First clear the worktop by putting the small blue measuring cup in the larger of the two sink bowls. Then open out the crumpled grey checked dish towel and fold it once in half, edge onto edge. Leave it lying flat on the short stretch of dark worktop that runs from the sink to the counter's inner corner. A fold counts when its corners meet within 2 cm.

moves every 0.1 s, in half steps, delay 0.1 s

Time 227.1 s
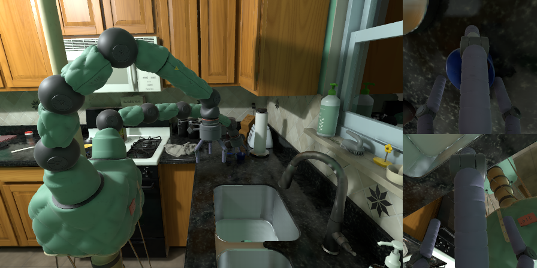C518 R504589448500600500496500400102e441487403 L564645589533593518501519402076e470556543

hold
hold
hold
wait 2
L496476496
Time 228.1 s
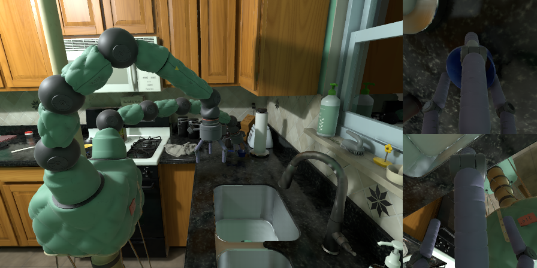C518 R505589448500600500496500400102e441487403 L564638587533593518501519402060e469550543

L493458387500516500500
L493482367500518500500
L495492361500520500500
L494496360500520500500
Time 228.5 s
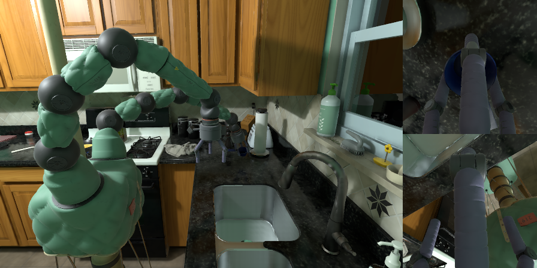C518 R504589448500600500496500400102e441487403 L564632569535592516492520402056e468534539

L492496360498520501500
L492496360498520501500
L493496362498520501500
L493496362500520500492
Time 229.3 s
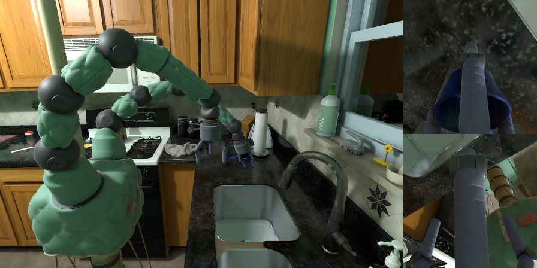C518 R504589448500600500496500400102e441487403 L562632522537593507469519407047e469522523

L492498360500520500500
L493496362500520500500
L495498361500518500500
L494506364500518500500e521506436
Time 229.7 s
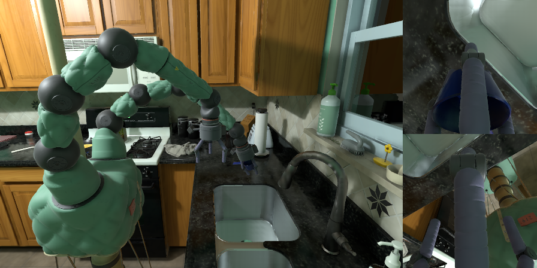C518 R504589448500600500496500400102e441487403 L562632499537593503459520411046e471521513

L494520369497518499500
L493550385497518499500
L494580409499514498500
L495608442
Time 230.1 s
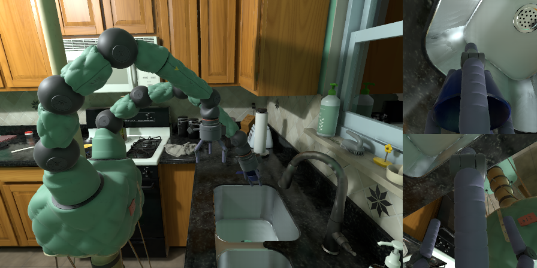C518 R504589448500600500496500400102e441487403 L561637478537593499450519416046e474523503

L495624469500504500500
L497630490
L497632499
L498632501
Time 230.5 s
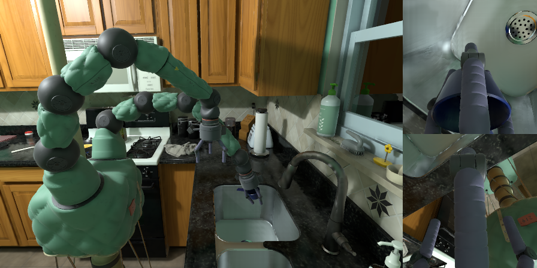C518 R504589448500600500496500400102e441487403 L561658472537593498447519417046e479538497

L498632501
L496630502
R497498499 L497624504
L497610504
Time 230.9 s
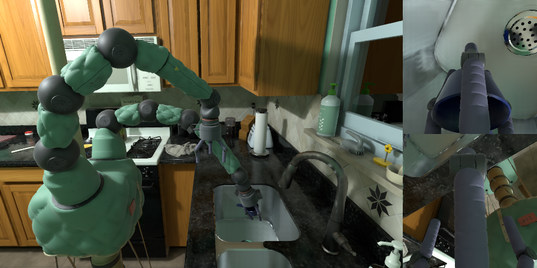C518 R504589448500600500496500400102e441487403 L561681472537593498447519417046e482558495

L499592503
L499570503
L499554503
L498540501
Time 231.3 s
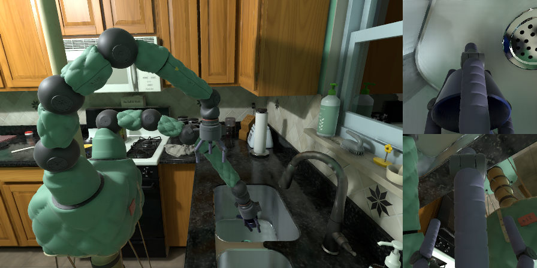C518 R504589448500600500496500400102e441487403 L561697472537593498447519417046e481576492

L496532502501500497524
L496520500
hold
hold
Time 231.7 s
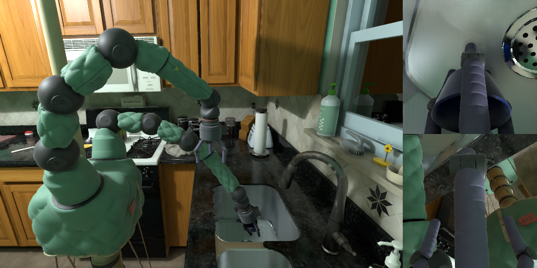C518 R504589448500600500496500400102e441487403 L561703472538593498448519417046e479583491

L498496501500500500500
hold
hold
hold
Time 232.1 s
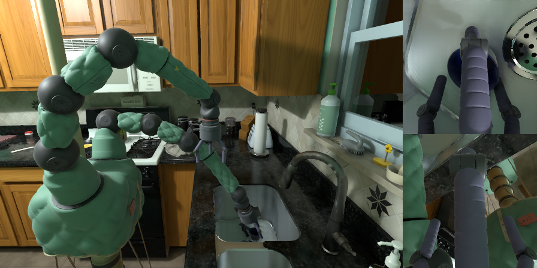C518 R504589448500600500496500400102e441487403 L562703472538593498448519417074e479584491

hold
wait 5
L487476502
L481454503
L475420504
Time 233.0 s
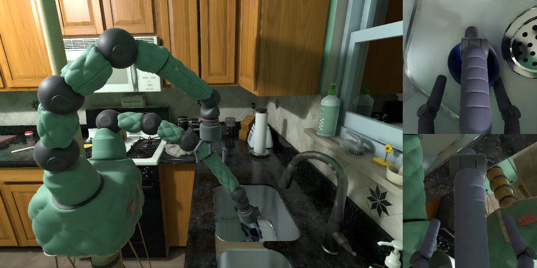C518 R505589448500600500496500400102e441487403 L561702473538593498448519417074e479583491

L472398503
L479378504
L488364504
L496358504
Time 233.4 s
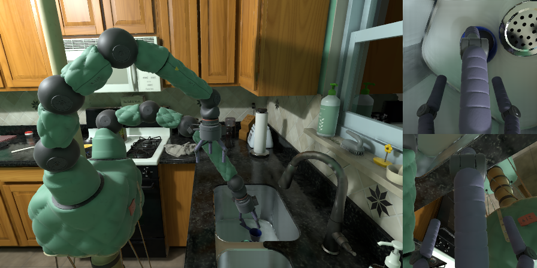C518 R504589448500600500496500400102e441487403 L558685473538592498448520417074e480566495

L498356505
L500356504
L501356506
L499356507
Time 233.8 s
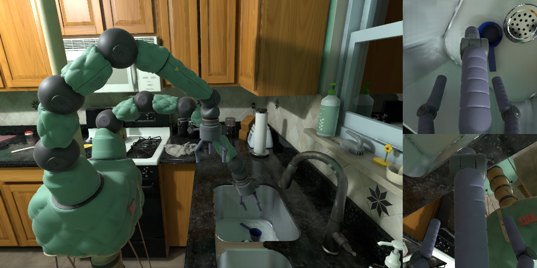C518 R504589448500600500496500400102e441487403 L558662474538592498448520417074e478544498

L496358513501498502500
L485364528499494503500
L472376547499490503497
L451400572499486503500e460410549
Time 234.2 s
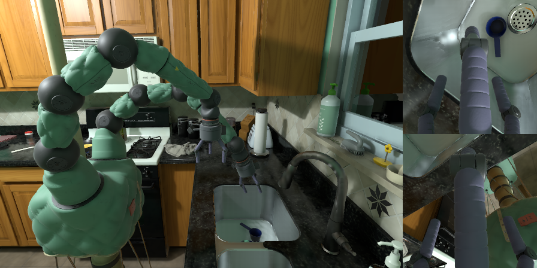C518 R504589448500600500496500400102e441487403 L557639478538593499449519416074e474526501

L437428592500480504496
L424456608500476504500
L421476614501474506500
L418488617501474506500
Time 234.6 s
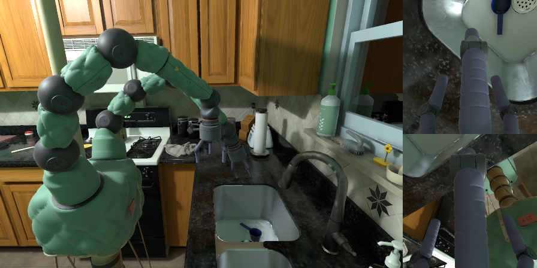C518 R504589448500600500496500400102e441487403 L549628490537593502457518412070e465511510

L417492616501474506497
L417492616500474504500
L417490616500474504500
L417490616500474504500
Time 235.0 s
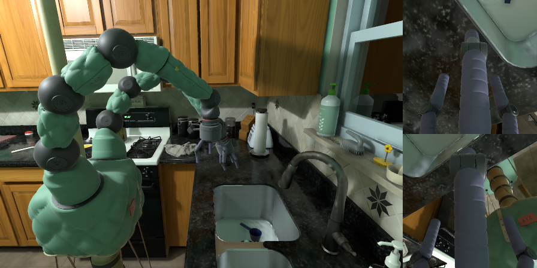C518 R504589448500600500496500400102e441487403 L534626513533594507472517406067e456505521

L416492614501474506497
L416492614503474505500
L418492613503474505500
L418490613502474504500
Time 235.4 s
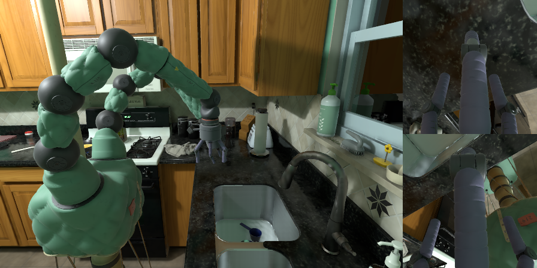C518 R504589448500600500496500400102e441487403 L522625530530595511484517403064e446501530

L416492614500474504497
L416490614501474506500
L419490615501474506500
L418490613501474506500
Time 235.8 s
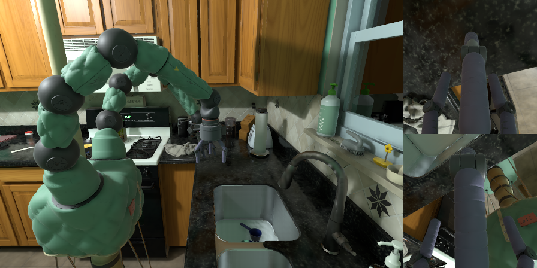C518 R504589448500600500496500400102e441487403 L508624550525595516499516401061e437498537

L418490613502474504497
L416492614502474504500
L416490614502474504500
L419490615500476504500
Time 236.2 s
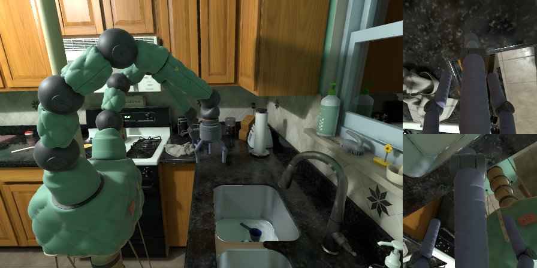C518 R504589448500600500496500400102e441487403 L494624569520596519513517402058e429496543

L418492613500476504500
L418494613500478504500
L418496613502480504497
L418498613502484504500
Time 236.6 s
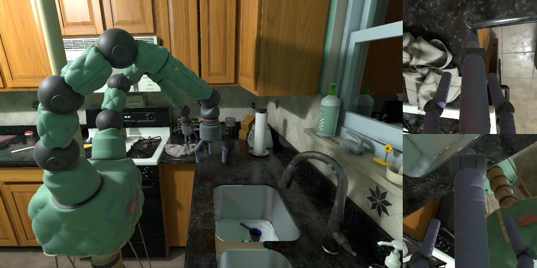C518 R504589448500600500496500400102e441487403 L479623592515597522528517406058e423495549

L418502613502486504500
L418506613
L420510612501494502500
L425512605
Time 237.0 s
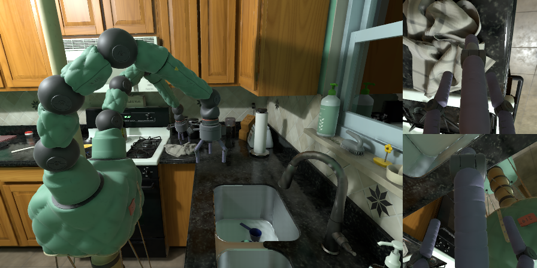C518 R504589448500600500496500400102e441487403 L467624609512597523534518408055e419498556

L431510595
L444508575
L458504555
L475502530
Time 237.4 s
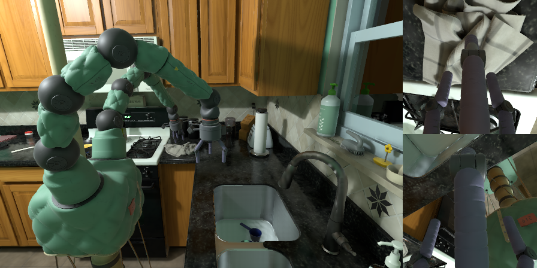C518 R504589448500600500496500400102e441487403 L455627627511597523535517408055e415502563

hold
hold
hold
hold
L497496499
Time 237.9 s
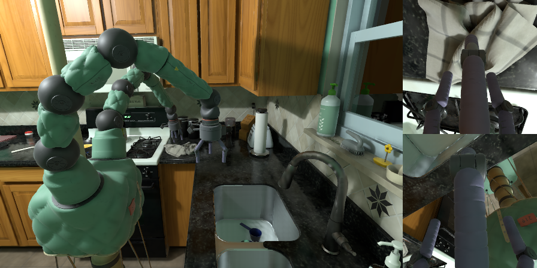C518 R504589448500600500496500400102e441487403 L453627629511597523535518408055e414504564

L497498499
L494508505
L489522514500500500496
L485538523
L484548530502500499495
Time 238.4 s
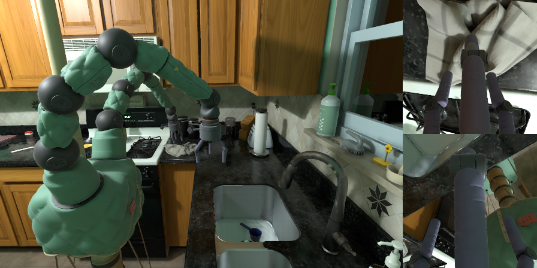C518 R504589448500600500496500400102e441487403 L452630631511597523535518408055e414505565

L485548528
L489544523
L494536514
L499532512
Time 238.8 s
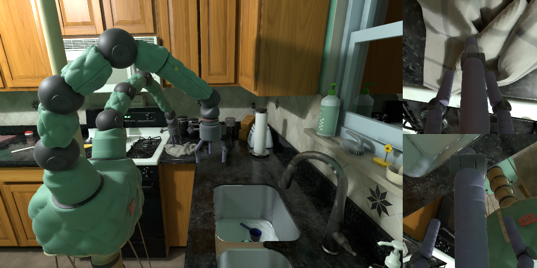C518 R504589448500600500496500400102e441487403 L450637635511597523535518408050e415513570

L501530506
L501526506
L499518503
L498506501
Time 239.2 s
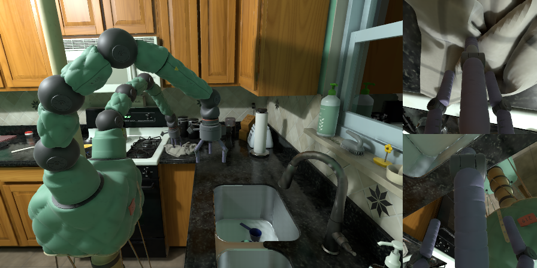C518 R504589448500600500496500400102e441487403 L451644637511597523535518408050e416518572

hold
L498496496500500500460
L498496496500500500460
L499496498500500500460
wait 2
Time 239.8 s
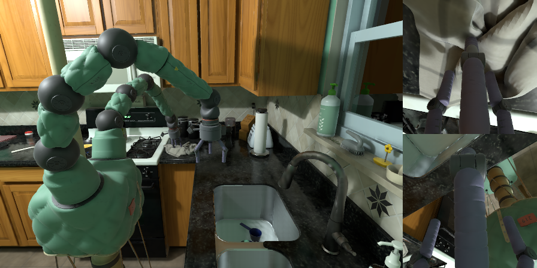C518 R504589448500600500496500400102e441487403 L451645638511597524535518408050e416519573

L496496497500500500490
L496496497500500500490
L496496497500500500490
hold
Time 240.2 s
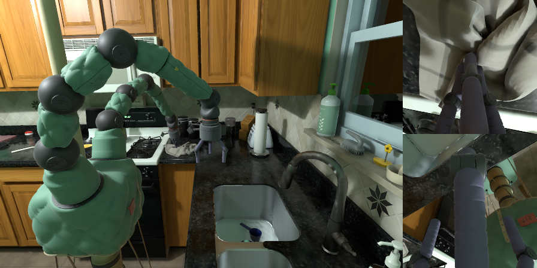C518 R504589448500600500496500400102e441487403 L451645638511597523535518408010e416519573

hold
hold
hold
hold
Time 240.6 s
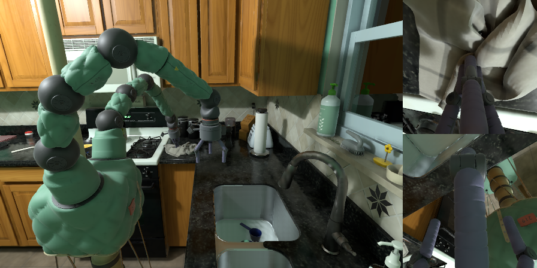C518 R504589448500600500496500400102e441487403 L451645638511597523535518408004e416519573

hold
hold
hold
L499496498
hold
hold
L498496496
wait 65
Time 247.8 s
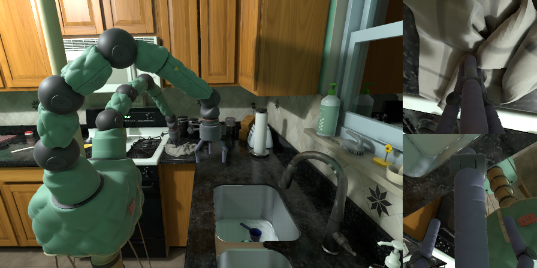C518 R504589448500600500496500400102e441487403 L451645637511597523535518408004e416519573

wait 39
L498486496500500500516
L496478493500500500540
L496472493500500500540
L496476493500500500540
L496482496500500500540
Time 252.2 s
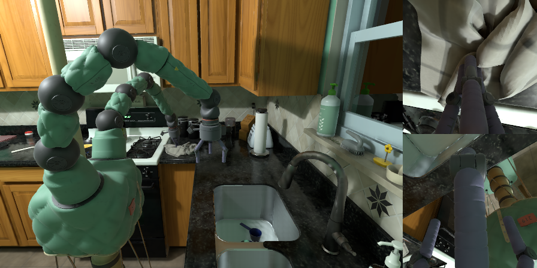C518 R504589448500600500496500400102e441487403 L451642637511597523535518408007e416517572

L496490497500500500540
L496494497500500500530
hold
hold
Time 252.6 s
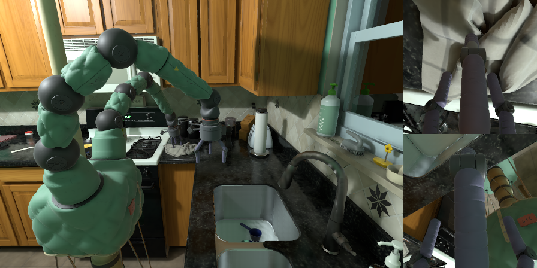C518 R504589448500600500496500400102e441487403 L450641637511597523535518408058e415516571

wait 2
L497500504495500503500
L497504508489502505504
L498506514484504508500
L499508516484506508505
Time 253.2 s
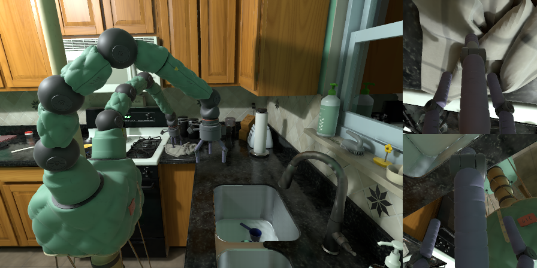C518 R504589448500600500496500400102e441487403 L450641637509597521535516408058e416517572

L497514513484506508500
L497518508487504506500
L497526504
L498526501496500502483
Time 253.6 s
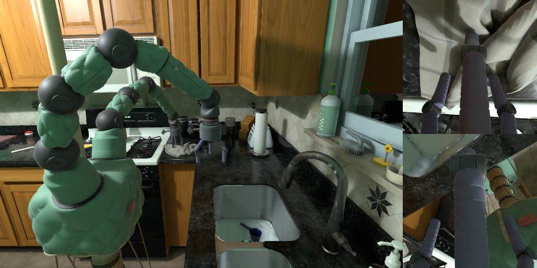C518 R504589448500600500496500400102e441487403 L450644640505599511531509405063e417524575

L496520497
L495508494500500500467
L492498493
L491496491502500499460
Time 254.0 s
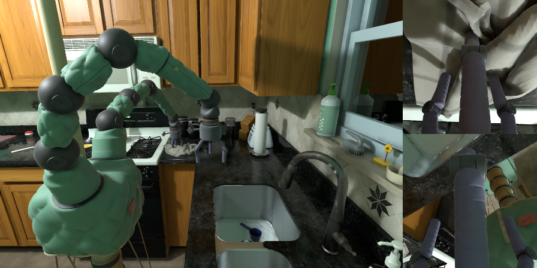C518 R504589448500600500496500400102e441487403 L450648640504599509531508405059e418528576

L491496491500500500490
L493498490500500500490
L495496494500500500495
hold
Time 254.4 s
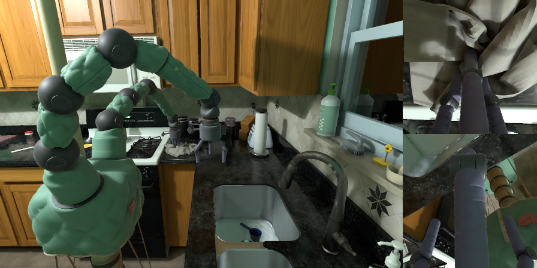C518 R504589448500600500496500400102e441487403 L449648639504599510531508405019e417526576

hold
L499496498500500500490
L499496498500500500491
L499496498500500500493
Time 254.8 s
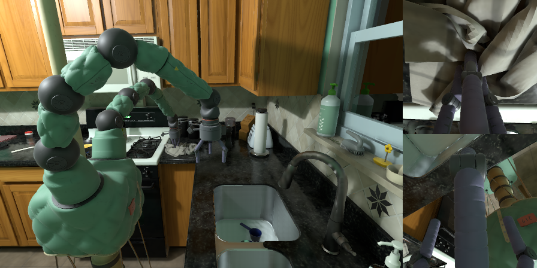C518 R504589448500600500496500400102e441487403 L449648638504599510531508405014e417526576

L497496499499500498493
L496496497499500498491
L496496497500500500490
L498496496500500500493
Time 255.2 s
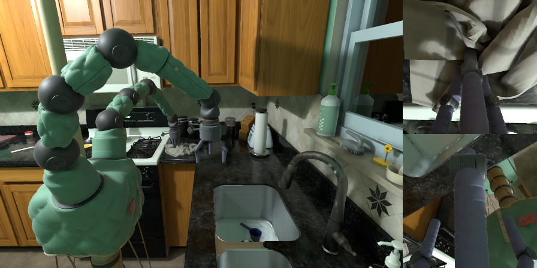C518 R504589448500600500496500400102e441487403 L449648639505599509531508405019e417526576

L499496498
L499496498500500500495
L497496499500500500495
L497496499500500500495
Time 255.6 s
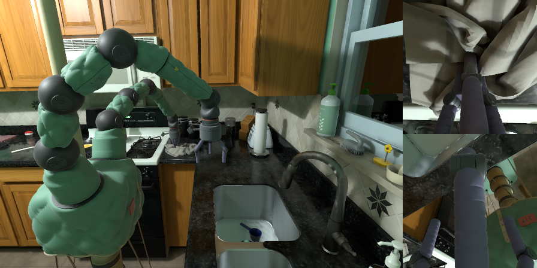C518 R504589448500600500496500400102e441487403 L449648638505599509531507405011e417526576

hold
hold
hold
L498496496502500499490
hold
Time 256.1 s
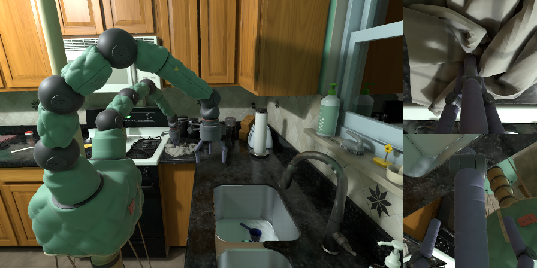C518 R504589448500600500496500400102e441487403 L449648639505599509531507405006e417526576

hold
hold
L499478498
L497454499
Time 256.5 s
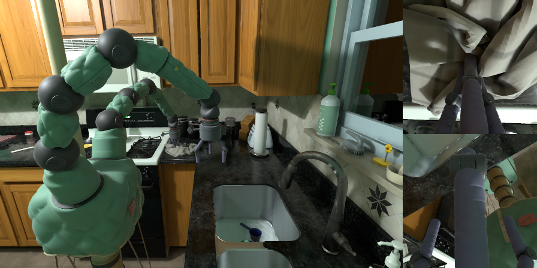C518 R504589448500600500496500400102e441487403 L449648638505599510531508405005e417526576

L497422499
L498398496
L499380494
R496498497502500499500 L499368489502502499500
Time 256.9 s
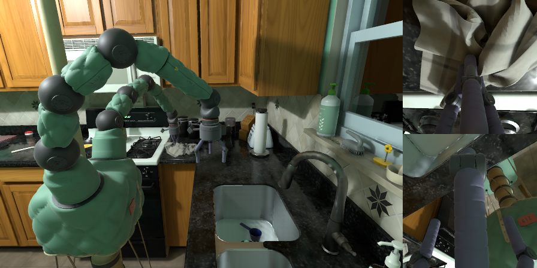C518 R504589448500600500496500400102e441487403 L449638639505599510531508405005e416519573

R492500502505498497500 L500364482504504496500
R487502506513496495500 L500364473508504494500
R480506510523494493500 L502366463512506492500
R476508514531492491500 L503368453515508490500
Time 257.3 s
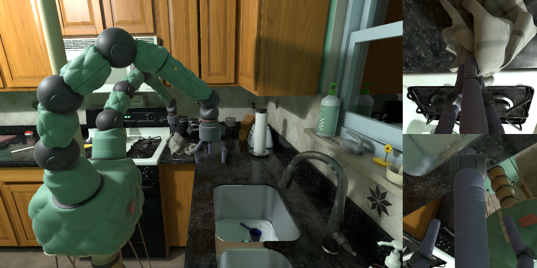C518 R504589449501600503497503400102e440486402 L449616636507599513530510405005e412504565

R471512517536490491500 L505370448516510487500
R468512521539488489500 L505372444518510487500
R466514522541486488500 L506372445518508487500
R464514522543488487500 L506372445518508487500
